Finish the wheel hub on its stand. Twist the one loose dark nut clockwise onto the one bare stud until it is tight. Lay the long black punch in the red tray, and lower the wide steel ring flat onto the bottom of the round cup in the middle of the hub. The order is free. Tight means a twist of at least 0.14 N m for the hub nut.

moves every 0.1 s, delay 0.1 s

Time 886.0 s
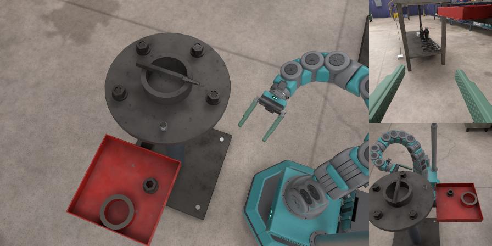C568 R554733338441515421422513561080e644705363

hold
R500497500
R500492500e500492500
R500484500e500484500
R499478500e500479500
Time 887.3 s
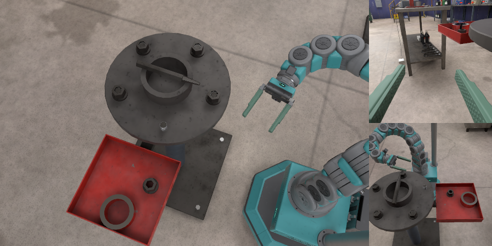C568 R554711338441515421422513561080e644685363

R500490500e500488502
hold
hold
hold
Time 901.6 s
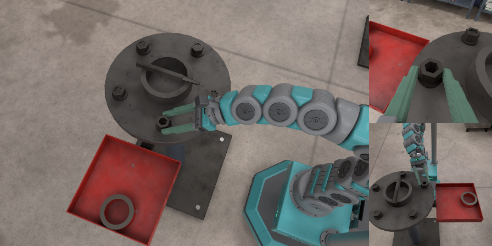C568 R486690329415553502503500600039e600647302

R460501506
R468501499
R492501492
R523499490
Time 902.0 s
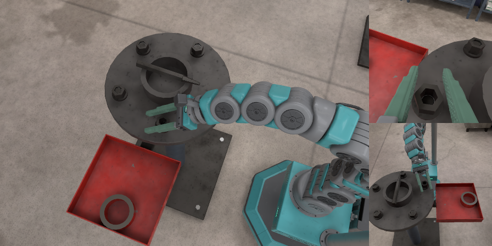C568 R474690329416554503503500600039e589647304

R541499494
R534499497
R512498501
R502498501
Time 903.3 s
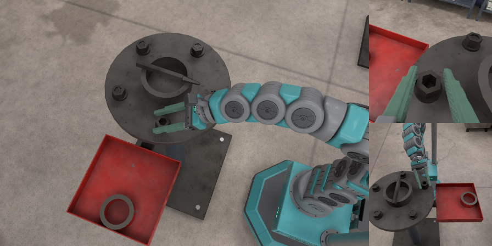C568 R477690330416554502502500600041e592647304

R522499490
R541499495
R533499501
R508499508
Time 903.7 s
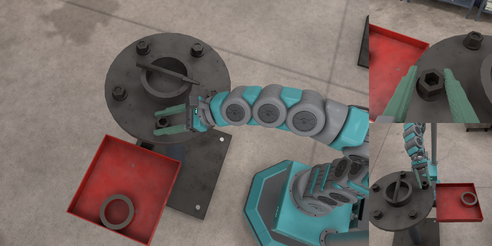C568 R483691329415553503503499600041e598647302

R479500509
R461500506
R469501499
R492501491
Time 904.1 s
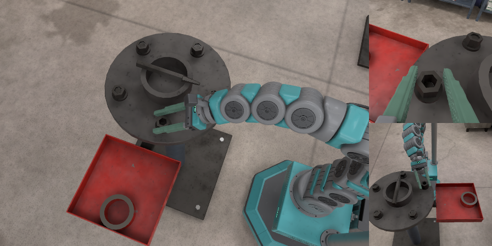C568 R477691330416554502502500600040e591647304

R522499490
R541499495
R534499502
R509498508
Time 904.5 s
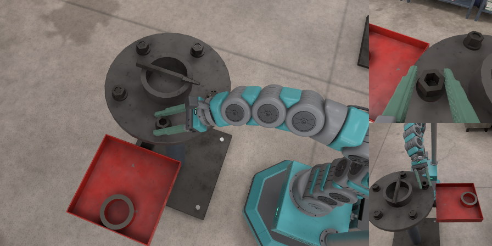C568 R483691329415553503503499600042e598647302

R479500508
R461500506
R469501499
R492500492
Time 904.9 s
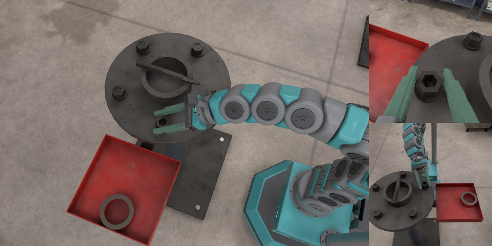C568 R477691330416554502502500600040e591647304

R522499490e523498494
R541499495e540496497
R534499501
R509499508
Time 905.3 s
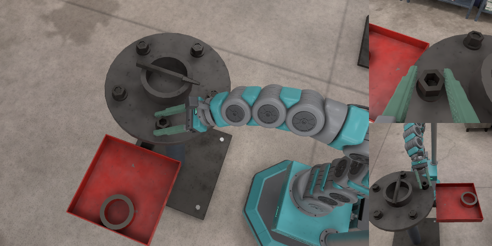C568 R483691329415553503503499600041e598647302

R479500509
R461501506
R469501499
R492500492
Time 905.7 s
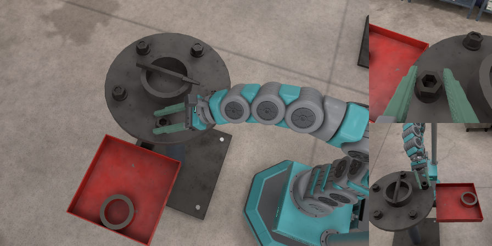C568 R477691330416554502502500600040e592647305

R522499490
R541499495
R534499501
R509499508
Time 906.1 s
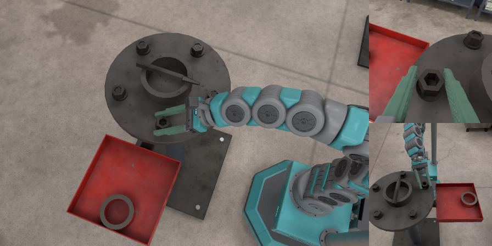C568 R483692329415553503503499600042e598647302

R479500509
R461501506
R469501499
R492500492
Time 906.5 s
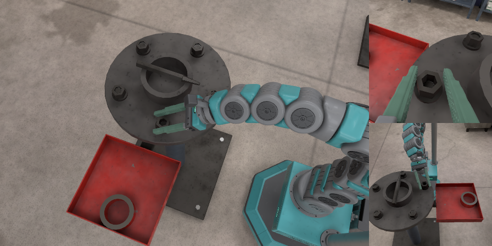C568 R477691330416554502502500600040e592647305

R522499490
R541499495
R533499501
R509498508
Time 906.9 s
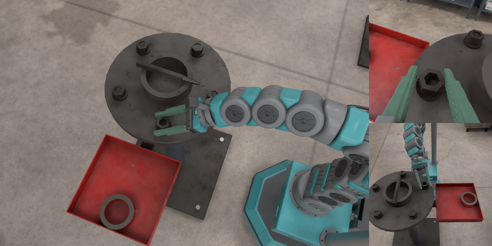C568 R483692329415553503503499600042e598647302

R480500509
R461500506
R469501499
R492500492
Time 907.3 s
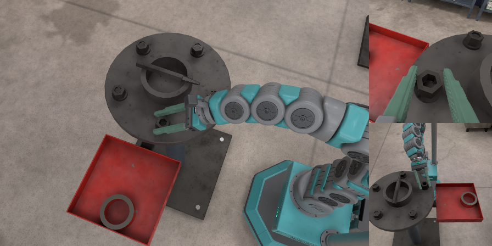C568 R477692330416554502502500600041e592647304

R522499490
R541499495
R534499501
R509498508
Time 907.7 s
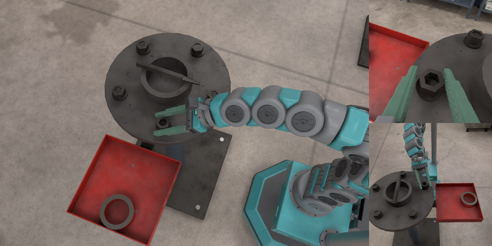C568 R483692329415553503503499600041e598647302

R479499509
R461500506
R469501499
R492500492
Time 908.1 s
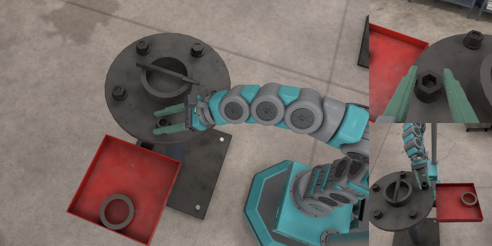C568 R477692330416554502502500600040e591647304

R522499490
R541499494
R533499497
R513498501
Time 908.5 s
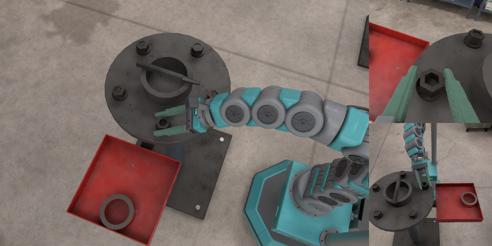C568 R483692329415553503503499600042e598647302

hold
R501498501
hold
hold
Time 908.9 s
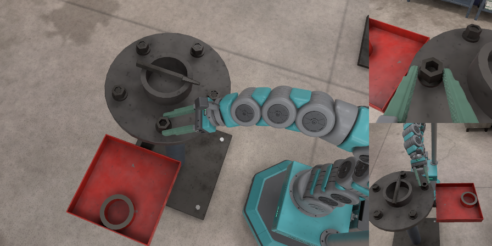C568 R486692329415553503503500600039e600647302

R501500504
R497500508
R478500507
R460500505
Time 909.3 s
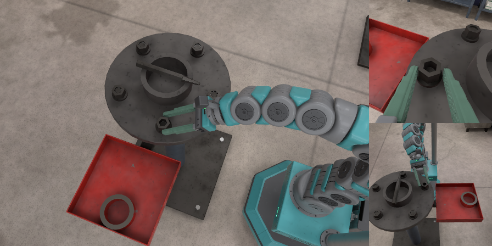C568 R485692329415553502502500600041e600647303

R469501499
R492500493
R522499490
R540499494e539497496
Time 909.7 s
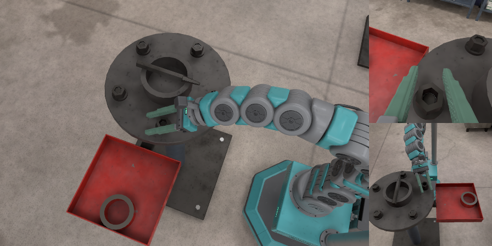C568 R474693329416554503503500600040e590648303

R533499502
R509499508
R479500508
R461500506
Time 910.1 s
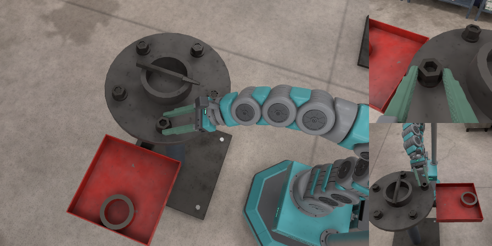C568 R485692329415553502502500600040e600647304

R469501499
R492500492
R522499491
R541500495
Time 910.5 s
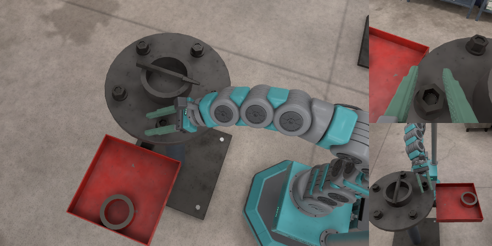C568 R474693329415553503503499600040e590648303

R533500501
R509499509
R480500509
R461500506
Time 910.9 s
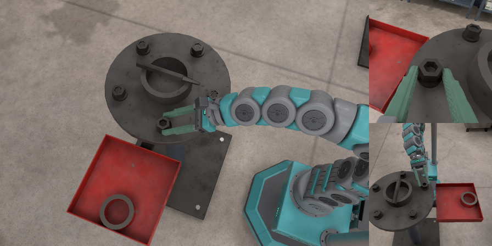C568 R485693329415553502502500600041e600647304

R469501499
R491500492
R522499490
R541499495
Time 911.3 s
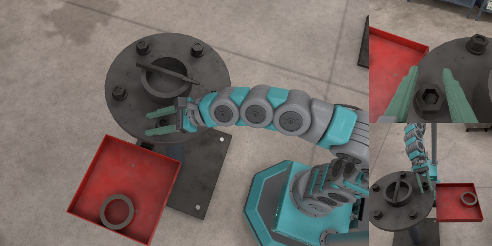C568 R474693329416553503503499600040e590648303

R533499501
R509499508
R480500509
R461500506
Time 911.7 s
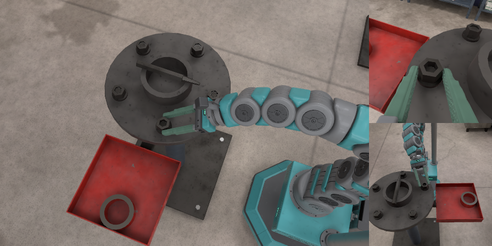C568 R485693329415553502503500600040e600647304

R469501499
R492499492
R522499490
R541499495
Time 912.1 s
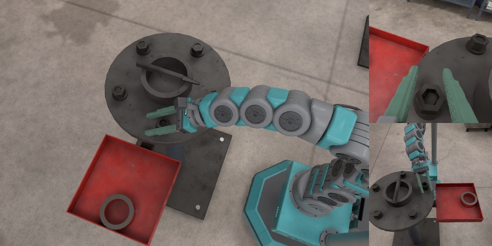C568 R474693329416553503503500600040e590648303

R533499501
R509499508
R479500509
R461500506
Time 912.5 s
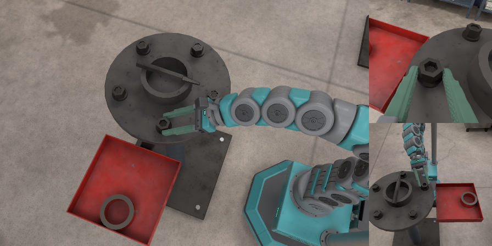C568 R485693329415553502503500600040e600647304

R469501499
R492500492
R522499490
R541499495
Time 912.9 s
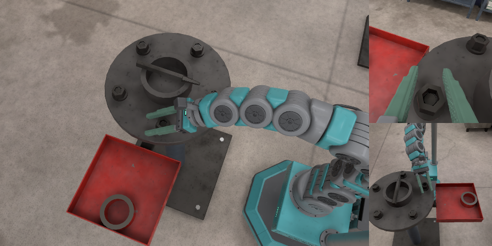C568 R474694329416553503503500600040e589648303

R533499501
R510499508
R480499509
R461500506
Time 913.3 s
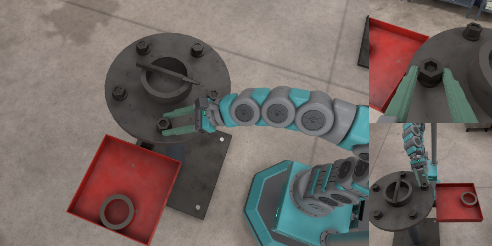C568 R485694329415553502502500600040e600647304

R468501499
R491500492
R522499491e523498495
R541499495
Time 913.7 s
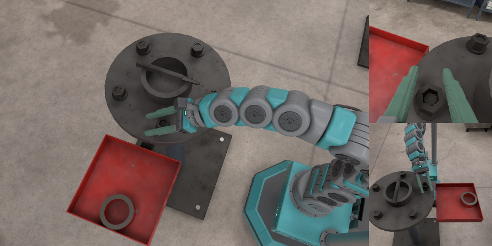C568 R475694329415553503503499600042e593648303

R533499501
R510499509
R480499509
R461499506
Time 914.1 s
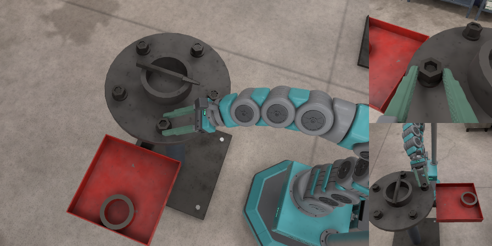C568 R485694329415553502502500600041e600647305

R469501499
R492500492
R522499490
R540499494
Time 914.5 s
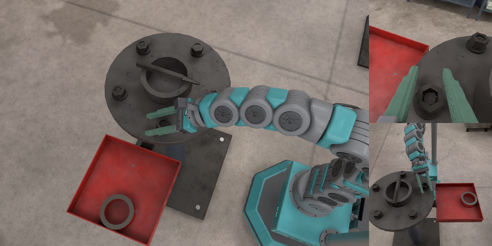C568 R474694329416553503503500600040e590648304

R533499497
R513499501
hold
R500498501
